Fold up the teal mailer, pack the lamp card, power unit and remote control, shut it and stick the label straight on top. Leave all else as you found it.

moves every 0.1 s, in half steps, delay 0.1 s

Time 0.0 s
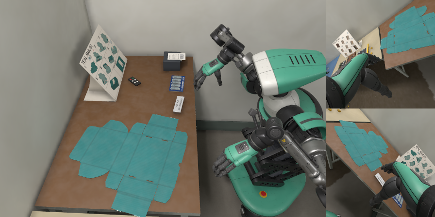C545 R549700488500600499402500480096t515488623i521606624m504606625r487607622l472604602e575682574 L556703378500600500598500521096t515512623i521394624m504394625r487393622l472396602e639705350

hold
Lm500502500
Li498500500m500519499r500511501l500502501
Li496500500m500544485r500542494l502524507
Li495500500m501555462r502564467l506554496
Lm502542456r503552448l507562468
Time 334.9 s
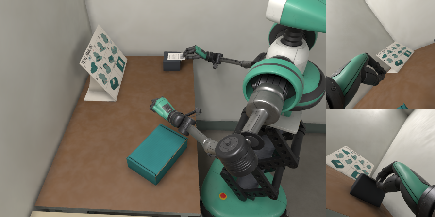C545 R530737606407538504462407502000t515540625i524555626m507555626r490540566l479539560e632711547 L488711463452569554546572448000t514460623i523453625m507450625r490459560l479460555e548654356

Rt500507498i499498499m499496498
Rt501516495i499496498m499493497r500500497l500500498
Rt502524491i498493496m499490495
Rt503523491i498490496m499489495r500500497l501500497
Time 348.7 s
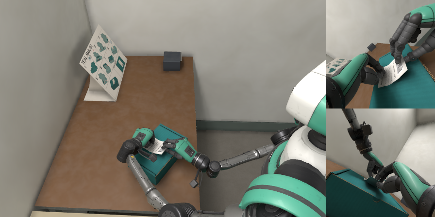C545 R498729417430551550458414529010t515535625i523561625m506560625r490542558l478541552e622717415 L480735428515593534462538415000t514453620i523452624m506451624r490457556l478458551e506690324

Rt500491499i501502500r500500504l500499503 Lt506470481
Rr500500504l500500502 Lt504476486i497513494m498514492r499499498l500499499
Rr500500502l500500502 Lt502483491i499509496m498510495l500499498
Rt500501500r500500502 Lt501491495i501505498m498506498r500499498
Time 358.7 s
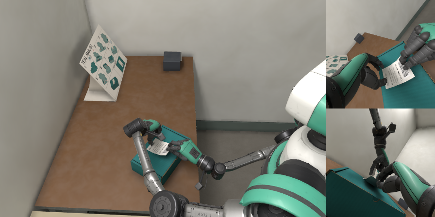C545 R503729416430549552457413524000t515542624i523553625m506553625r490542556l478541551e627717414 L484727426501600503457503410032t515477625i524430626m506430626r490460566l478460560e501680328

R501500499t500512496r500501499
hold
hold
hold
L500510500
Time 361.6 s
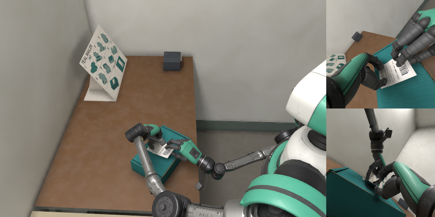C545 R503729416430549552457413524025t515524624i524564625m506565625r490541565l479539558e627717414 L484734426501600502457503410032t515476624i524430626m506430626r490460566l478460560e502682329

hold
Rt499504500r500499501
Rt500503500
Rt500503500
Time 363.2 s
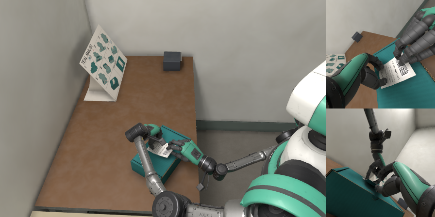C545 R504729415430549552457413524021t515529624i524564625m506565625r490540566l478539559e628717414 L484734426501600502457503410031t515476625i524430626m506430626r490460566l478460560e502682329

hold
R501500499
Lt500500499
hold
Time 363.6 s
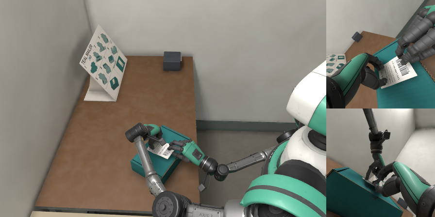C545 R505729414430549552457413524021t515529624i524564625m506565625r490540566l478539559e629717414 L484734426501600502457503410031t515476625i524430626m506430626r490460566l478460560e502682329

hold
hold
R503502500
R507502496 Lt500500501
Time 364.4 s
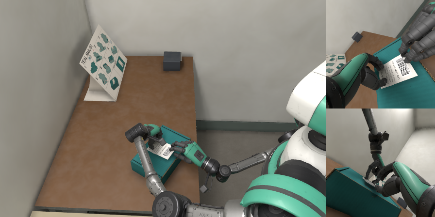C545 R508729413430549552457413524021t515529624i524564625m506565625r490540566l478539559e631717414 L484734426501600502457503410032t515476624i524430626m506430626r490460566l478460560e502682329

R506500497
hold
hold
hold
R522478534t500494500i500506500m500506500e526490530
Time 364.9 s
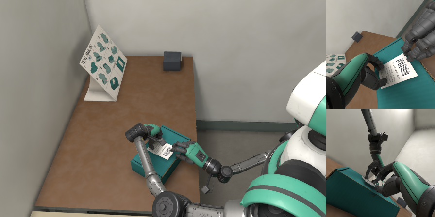C545 R508729412430549552457413524021t515529624i524564625m506565625r490540566l478539559e631717413 L484734426501600502457503410032t515476624i524430626m506430626r490460566l478460560e502682329

R547456569t500488500i500512500m500512500e555476555 L500510500
R562454588497496497500t500484500i500516500m500516500e575462572 L501498499e504508496
R563468586494490494500t500482500i500517500m500517500 L506484497t499500501
R563484586495486491500t500484500i500515500m500515500 L517476492
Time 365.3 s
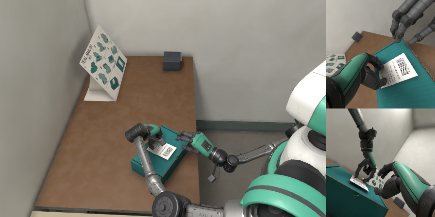C545 R518722425430551550455414525047t515516624i524578625m507578625r490540566l478539559e645710427 L485734426501600502457503410031t515476624i524430626m506430626r490460566l478460560e503683328

R563492583493482490500 L526476484
R565498582490482487500 L527494479
R565498585490482487500 L522508485t501500499
R563500586490482487500 L513520493
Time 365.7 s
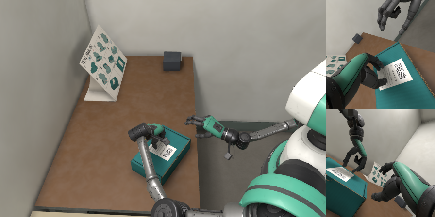C545 R531721442429559538445420524072t515503624i524590625m507590625r490540566l478539559e661691443 L489731423501600503457503410031t514476625i524430626m506430626r490460566l478460560e502684322

R563500586490480487500 L503520497
R563500586490482487500 L500518500
R561500580492484489500 L500516500
R539500552495490491500 L501512499
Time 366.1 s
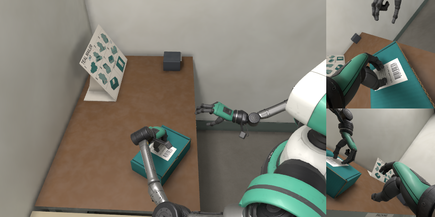C545 R545721459430567524436426521073t515503624i524590625m507591625r490540566l478539559e668664453 L490735422501600503457503410032t515476624i524430626m506430626r490460566l478460560e502686322

L500508497
L500496497
R499500501500500500500 L503484497
L516474490
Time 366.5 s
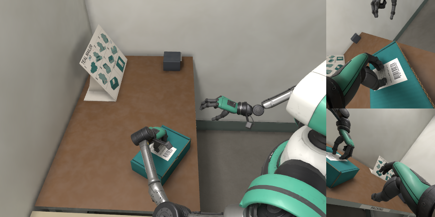C545 R548721463431570520433428520073t515503624i524590625m507591625r490540566l478539559e668660454 L490734422501600502457503410031t515476624i524430626m506430626r490460566l478460560e502685322

L527476482
L529494481
L522510485
L510518493
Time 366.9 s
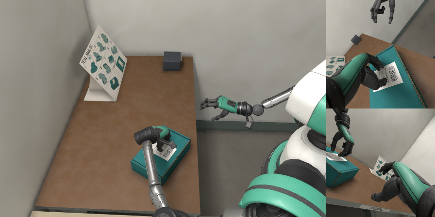C545 R548721463431570520433428520073t515503624i524590625m507591625r490540566l478539559e668659454 L495731419501600503457503410031t515476624i524430626m506430626r490460566l478460560e501686317

L503520497
L501518501
L501516501
L500510500
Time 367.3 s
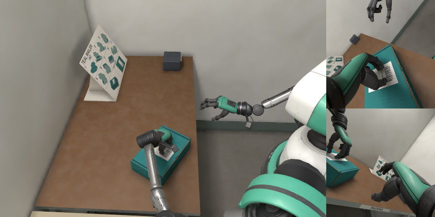C545 R548721463431570520433428520073t515503624i524590625m507591625r490540566l478539559e668659454 L496735419501600503457503410032t515477624i524430626m506430626r490460566l478460560e502687317

L499508499
L501496499t500500501
L503482497
L513474490
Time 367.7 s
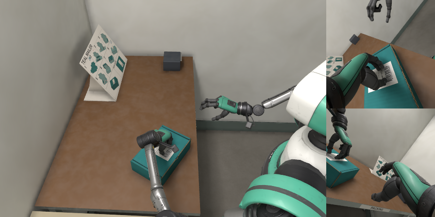C545 R548721463431570520433428520073t515503624i524590625m507591625r490540566l478539559e668660454 L496734418501600502457503410032t515476624i524430626m506430626r490460566l478460560e502687316

L524476482
L529494481
L523510486
L513518493
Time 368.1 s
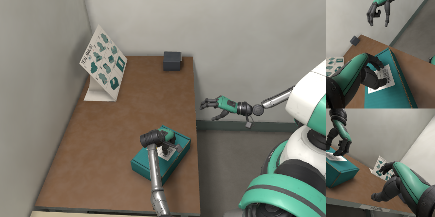C545 R548721463431570520433428520073t515503624i524590625m507591625r490540566l478539559e668660454 L501731415501600503457503410032t515476625i524430626m506430626r490460566l478460560e502687312

L503520497
L500518500
L500516500
hold
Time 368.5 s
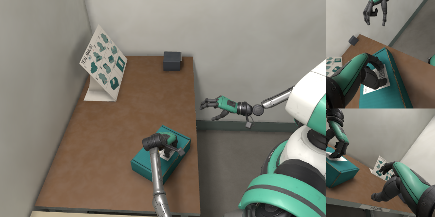C545 R548721463431570520433428520073t515503624i524590625m507591625r490540566l478539559e668660454 L502735415501600503457503410032t515477625i524430626m506430626r490460566l478460560e502688312

Lt500499499
L500510500
hold
hold
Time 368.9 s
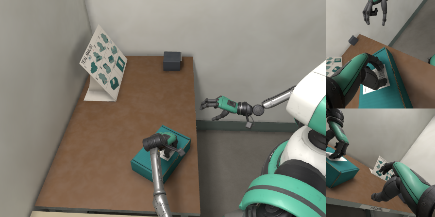C545 R548721463431570520433428520073t515503624i524590625m507591625r490540566l478539559e668660454 L502735415501600503457503410032t515477624i524430626m506430626r490460566l478460560e502688312

hold
L500496500t500496501i500507500m501507500
L500484500t500490501i500512500m501512500
L497480503t500489500i500506499m500508499
L494482503t500494499i499506499m500507499
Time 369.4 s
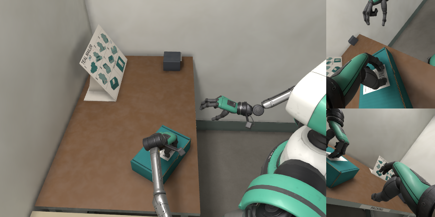C545 R548721463431570520433428520073t515503624i524590625m507591625r490540566l478539559e668660454 L502733415501600503457503410018t515471625i524438626m507438626r490460566l478460560e502688312

L494488503t500499499m500502499
L494492503t501491497i499507499m500506498r500500499l501500499
L496502504t500500501i500501500m500501500r499500500l500501500
L496508504t500497499i500501499m500502499r500500499
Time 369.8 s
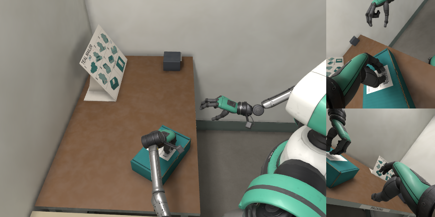C545 R548721463431570520433428520073t515503624i524590625m507591625r490540566l478539559e668660454 L500731416501600503457503410005t515463623i523444625m506443624r490460566l479461559e501687313

L499514501t502484494i499508497m499508497r500500498l500500498
L500516500t500498499i500500501m500501500r501500500l501500500
L500518500t501489496i499504499m500504498r500500499l501499499
L500516500t499508503i501496501m500494502r500500502l500500501
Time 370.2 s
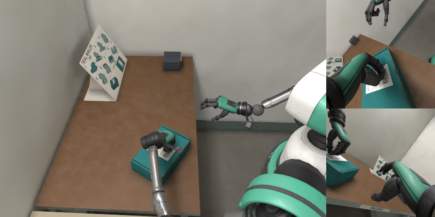C545 R548721463431570520433428520073t515503624i524590625m507591625r490540566l478539559e668660454 L500734416501600503457503410000t516458621i523446624m506447623r490460565l479461559e502688313

Lm500495502l500500501
L500500500i501496501r500500501
L499490499t499507502i500497501
L493478501t500507503
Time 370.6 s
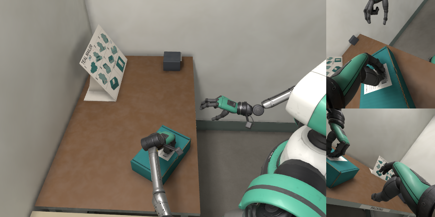C545 R548721463431570520433428520073t515503624i524590625m507591625r490540566l478539559e668660454 L500735416501600503457503410003t515461623i524443625m506442625r490460566l479461560e502688313

L479474512t500503501
L468482522t500500501
L467496523t500498499
L473506518
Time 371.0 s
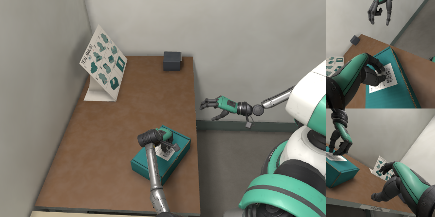C545 R548721463431570520433428520073t515503624i524590625m507591625r490540566l478539559e668660454 L495731419501600503457503410009t515466625i524442625m506442625r490460566l479461560e501686318

L484512510
L494514503
L499516499
L501516499
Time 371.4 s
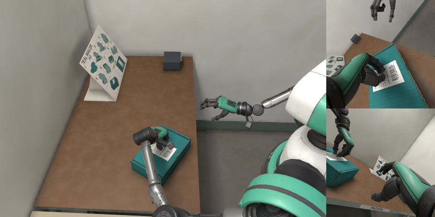C545 R548721463431570520433428520073t515503624i524590625m507591625r490540566l478539559e668660454 L493734421502600503457503410007t515464624i524442625m506442625r490460566l479461560e502686320

L500512500
L500506500
L500494500
L494482503t500500501
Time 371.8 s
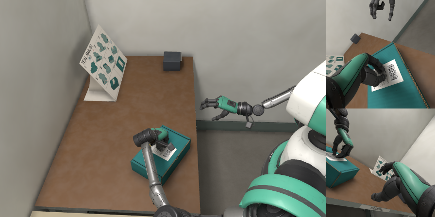C545 R548721463431570520433428520073t515503624i524590625m507591625r490540566l478539559e668660454 L493735421501600503457503410007t515464624i524442625m506442625r490460566l479461560e502686320

L479476512
L467482521
L467494523
L473504518
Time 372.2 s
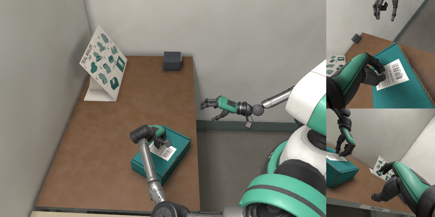C545 R548721463431570520433428520073t515503624i524590625m507591625r490540566l478539559e668660454 L488731424501600503457503410008t515464625i524442625m506442625r490460566l479461560e502683325

L484512510
L494516503
L500518500
L501516499
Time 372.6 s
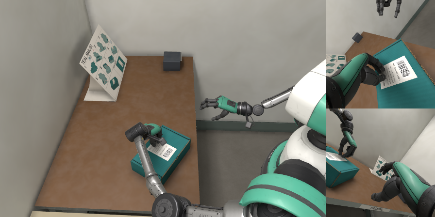C545 R548721463431570520433428520073t515503624i524590625m507591625r490540566l478539559e668660454 L485734426502600503457503410007t515464625i524442625m506442625r490460566l479461560e503683328

L500510500
Lt500500499
L500510500
hold
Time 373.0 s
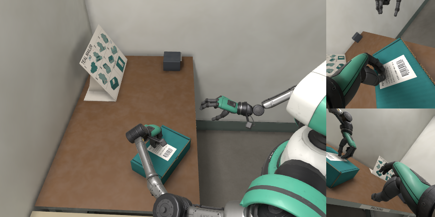C545 R548721463431570520433428520073t515503624i524590625m507591625r490540566l478539559e668660454 L485735425501600503457503410008t515464624i524442625m506442625r490460566l479461560e503683328

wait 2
L501474499t500508500i500494500m500493500
L500442497501498499500t500515500i500488500m500488500
L497428489506494500500t500519500i500483500m500483500
L496446473508488500500t500518500i500482500m500482500
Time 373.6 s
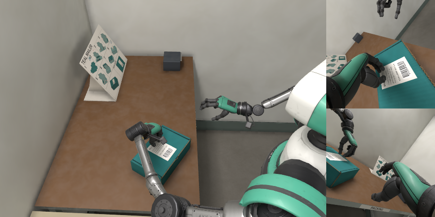C545 R548721463431570520433428520073t515503624i524590625m507591625r490540566l478539559e668660454 L485727425501600503458504409026t515474624i524434625m506433625r490460566l479461560e501681325

L493470452516480502500t500516500i500482500m500482500
L489488436523474500500t500514500i500484500m500485500
L487498429524472499500i500490500m500490500
L487500429523472500500
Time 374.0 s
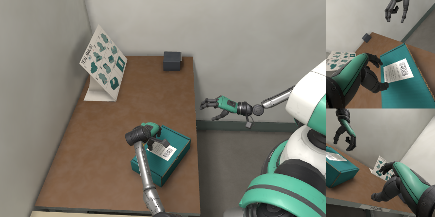C545 R548721463431570520433428520073t515503624i524590625m507591625r490540566l478539559e668660454 L483722416499599516472515405067t515494624i524412625m506412625r490460566l479461560e500685305

L489502430523472500500t500502500
L489502430524472502500
L489502430524470502500
L489502430524470502500
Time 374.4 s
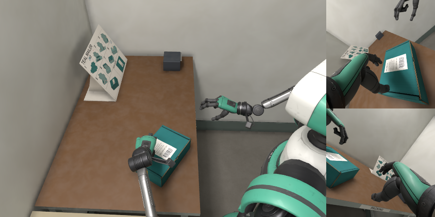C545 R548721463431570520433428520073t515503624i524590625m507591625r490540566l478539559e668660454 L481722402493595531490531405073t515497624i524409625m506409625r490460566l479461560e505686282

L489502430523470500500
L489502430523472500500e543484417
L489502430524472502500e555498425
L490504432524470502500e572518434
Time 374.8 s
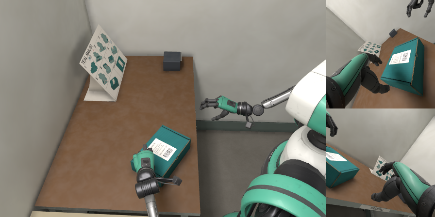C545 R548721463431570520433428520073t515503624i524590625m507591625r490540566l478539559e668660454 L479721389484588544509546412073t515497624i524409625m506409625r490460566l479461560e513683265

L492506431523470500500e589538445
L490504429523470500500e606548457
L486506428521470502500e614552468
L486506428523468503500e615546478
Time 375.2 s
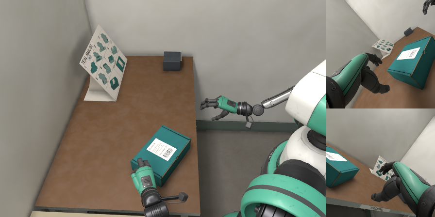C545 R548721463431570520433428520073t515503624i524590625m507591625r490540566l478539559e668659454 L477721376474579555525560424073t515497624i524409625m506409625r490460566l479461560e533691255

L487508426523468503500e609536484
L489508430520470503500e594522488
L492506455513480502500e560512496
hold
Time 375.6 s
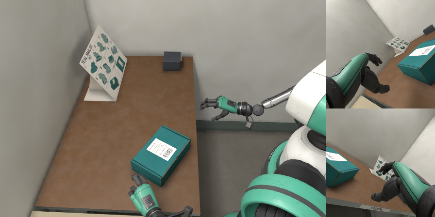C545 R548721463431570520433428520073t515503624i524590625m507591625r490540566l478539559e668659454 L474721363461570560537572441073t515497624i524409625m506409625r490460566l479461560e550695251

hold
L497504500
hold
hold
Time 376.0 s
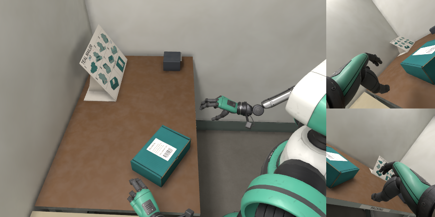C545 R548721463431570520433428520073t515503624i524590625m507591625r490540566l478539559e668660454 L474721362460569560538572442073t515497624i524409625m506409625r490460566l479461560e550695252

hold
hold
hold
hold
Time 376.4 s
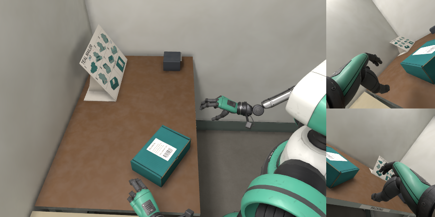C545 R548721463431570520433428520073t515503624i524590625m507591625r490540566l478539559e668660454 L474721362460569560538572442073t515497624i524409625m506409625r490460566l479461560e551695252

hold
hold
hold
hold
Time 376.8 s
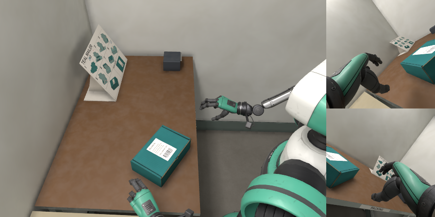C545 R548721463431570520433428520073t515503624i524590625m507591625r490540566l478539559e668660454 L474721362460569560538572442073t515497624i524409625m506409625r490460566l479461560e551695252

done
